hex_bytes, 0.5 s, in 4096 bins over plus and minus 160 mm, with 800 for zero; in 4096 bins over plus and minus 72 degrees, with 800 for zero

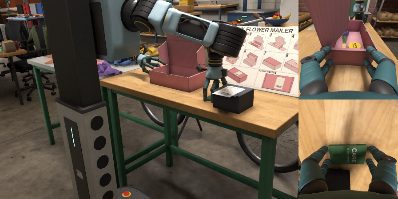R 258 449 1207, 0 100 0, 63 1 78, 95, tips 18 -56 131, 19 55 131, -19 55 131, -19 -56 131. L 14 396 1550, 68 33 -65, -69 0 -72, 81, tips 20 49 131, 19 -48 131, -19 -48 132, -19 48 132. Base. Camera 1282, -3 35 94, 100 7 0

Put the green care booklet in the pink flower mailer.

80080080080080080037C8018297FE8007E08008007E180080083080080080080080080080042B800800800800800800800800800800800800800800800
